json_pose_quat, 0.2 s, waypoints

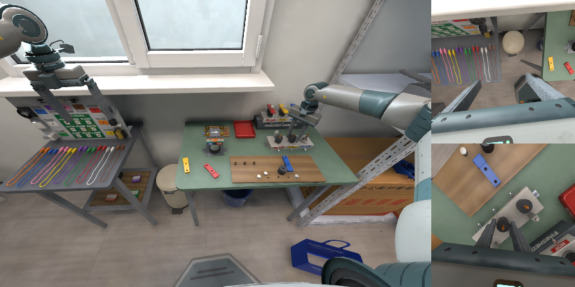R 658 -496 63, 0 0 -100, 83 56 0, 41. L 626 394 293, 0 0 -100, 0 -100 0, 128. Base. Camera 137 -10 593, 70 -9 -71, -12 -99 0
{"right": {"position": [0.658, -0.496, 0.063], "rotation": [0.001, -0.470, -0.883, 0.001], "gripper": 0.041}, "left": {"position": [0.626, 0.394, 0.293], "rotation": [0.001, -1.000, 0.000, 0.001], "gripper": 0.128}, "base": [0.000, 0.000, 0.000]}

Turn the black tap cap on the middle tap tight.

{"right": {"position": [0.658, -0.497, 0.063], "rotation": [0.001, -0.170, -0.985, 0.001]}, "left": {"rotation": [0.001, -1.000, 0.000, 0.000]}}
